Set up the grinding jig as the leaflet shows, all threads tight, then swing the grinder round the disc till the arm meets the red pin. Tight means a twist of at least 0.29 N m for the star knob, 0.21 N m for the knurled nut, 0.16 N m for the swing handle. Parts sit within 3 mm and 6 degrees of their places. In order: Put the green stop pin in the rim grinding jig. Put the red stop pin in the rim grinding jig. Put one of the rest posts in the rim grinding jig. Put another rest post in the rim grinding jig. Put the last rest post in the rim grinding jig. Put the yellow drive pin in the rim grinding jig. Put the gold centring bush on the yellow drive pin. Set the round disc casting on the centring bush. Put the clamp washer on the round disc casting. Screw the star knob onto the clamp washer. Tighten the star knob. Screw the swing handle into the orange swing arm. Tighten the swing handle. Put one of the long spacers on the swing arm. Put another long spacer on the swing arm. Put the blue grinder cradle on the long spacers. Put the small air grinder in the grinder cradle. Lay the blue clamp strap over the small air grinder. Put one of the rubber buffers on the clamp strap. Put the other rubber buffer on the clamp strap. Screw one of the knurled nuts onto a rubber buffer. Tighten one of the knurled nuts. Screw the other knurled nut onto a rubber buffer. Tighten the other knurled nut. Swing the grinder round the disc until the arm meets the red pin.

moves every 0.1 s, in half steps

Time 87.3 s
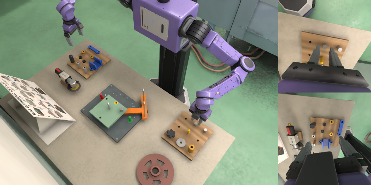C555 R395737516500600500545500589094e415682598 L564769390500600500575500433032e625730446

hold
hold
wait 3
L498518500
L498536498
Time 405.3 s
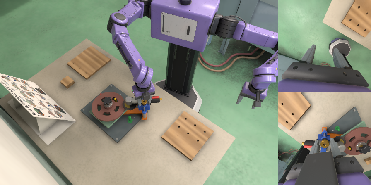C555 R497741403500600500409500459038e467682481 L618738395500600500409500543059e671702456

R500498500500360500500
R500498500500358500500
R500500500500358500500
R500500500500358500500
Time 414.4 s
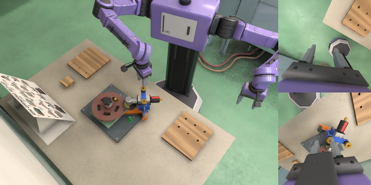C555 R496733429500600499560499420038e449672498 L618738395500600500409500543059e671702456

R499506528500358500500
R499508528500358500500
R499524526500370500500
R498548522500390500500
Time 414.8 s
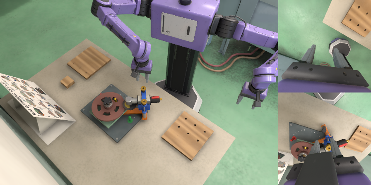C555 R496735433500600499599500487038e446672501 L618738395500600500409500543059e671702456

R500578516500422500500
R499602510500456500500
R500610504
R500606502500496500500
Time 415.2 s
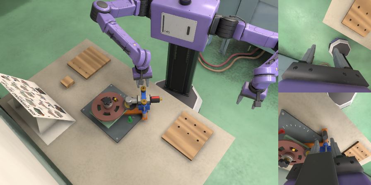C555 R495752435500600500599500514038e444678500 L618738395500600500409500543059e671702456

R500586500
R500566500
R500542500
R500522500
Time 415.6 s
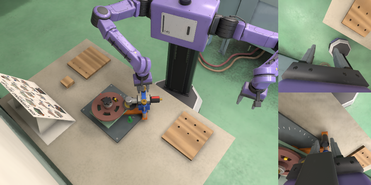C555 R495762435500600500599500514038e444684497 L618738395500600500409500543059e671702456

hold
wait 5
R502500500
hold
hold
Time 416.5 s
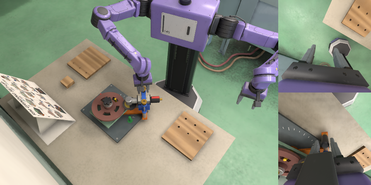C555 R496763435500600500599500514038e444684497 L618738395500600500409500543059e671702456

hold
R500500502500500500462
hold
hold
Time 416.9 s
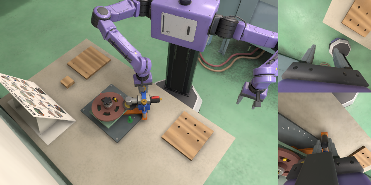C555 R496763435500600500599500514025e444684497 L618738394500600500409500543059e671702456

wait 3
R493500511
R486500523500498500500
R474500541500494500500
R459500558502490500500
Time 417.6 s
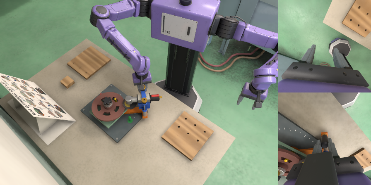C555 R495763437500600499599500516025e442684499 L618738394500600501409500542059e671702456

R443500574502476500500
R426500584502462500500
R410498585502448502500
R399498580502442502500
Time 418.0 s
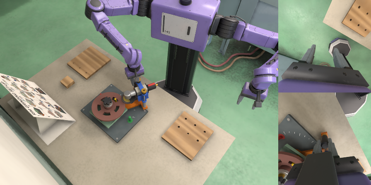C555 R483763451500600499592500540025e434683512 L618738394500600500409500542059e671702456

R390498569500440502500
R383498560500440502500
R378498546500438502500
R375498534500438500500
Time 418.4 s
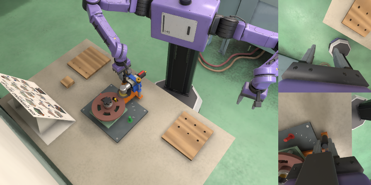C555 R467763460500600500574500567025e427683531 L618738395500600500410500543059e671702456

R374500522500438500500
R370500511500438502500
R369500497500438502500
R370500485500438502500
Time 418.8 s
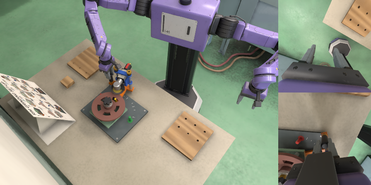C555 R444763463501600500539499592025e426685541 L618738395500600500410500543059e671702456

R371500470498438502500
R376500460498438502500
R383500449498440502500
R392500442498444502500
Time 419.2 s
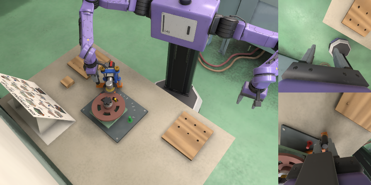C555 R425763458501600501503499600025e426685539 L618737395500600500410500543059e671702456

R410498442498452502500
R428498447498460502500
R450498457498474504500
R465498467498484504500
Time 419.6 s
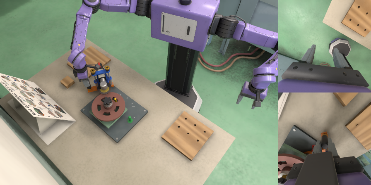C555 R414763450501600501480499598025e427684530 L618737395500600500410500543059e671702456

R476500476
R482500482498496502500
hold
hold
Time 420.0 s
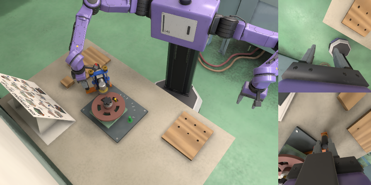C555 R412763449501600501478499597025e428685527 L618737395500600500410500543059e671702456

R493500491
hold
hold
R493500491498500502515
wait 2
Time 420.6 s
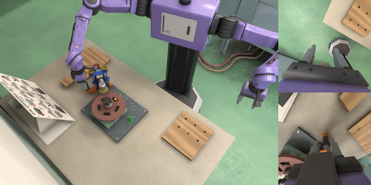C555 R411763447500600500477500597040e428685526 L618738395500600500409500542059e671702456

hold
R500494502
R500484502
R498470500
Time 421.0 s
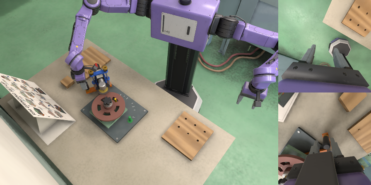C555 R411762447500600500478500597040e428684526 L618738395500600500409500542059e671702456

R500448500
R500424500
R498398502
R494384505
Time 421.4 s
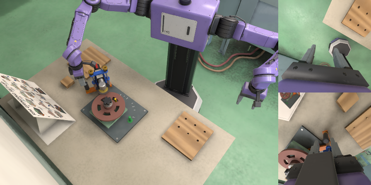C555 R411754447500600500478500597040e429680528 L618738395500600500409500543059e671702456

R487378511
R480386520
R476406524
R476428524
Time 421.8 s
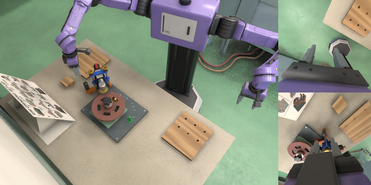C555 R408732450500600500478500597040e431673531 L618738395500600500409500543059e671702456

R482454518
R487472511
hold
hold
